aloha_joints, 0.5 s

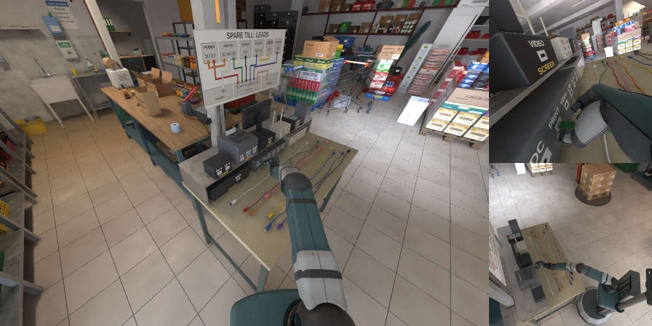R joints 5 73 58 -17 71, 902 -31 58, 69 52 -51, 59 -80 -1, 18, tips 14 23 124, 15 70 126, 6 43 74. Torso joints 657. Base. Head -3 39. Camera 26 168 770, 77 -4 -63, -5 -100 0
[0.080, 1.267, 1.018, -0.292, 1.238, 0.19, 0.014, 0.023, 0.124, 0.015, 0.070, 0.126, 0.006, 0.043, 0.074, 0.657, 0.000, 0.000, 0.000, -0.053, 0.687]

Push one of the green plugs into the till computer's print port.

[0.110, 1.151, 1.208, -0.367, 1.218, 0.19, 0.015, 0.023, 0.124, 0.015, 0.070, 0.126, 0.006, 0.044, 0.074, 0.657, 0.000, 0.000, 0.000, -0.054, 0.687]
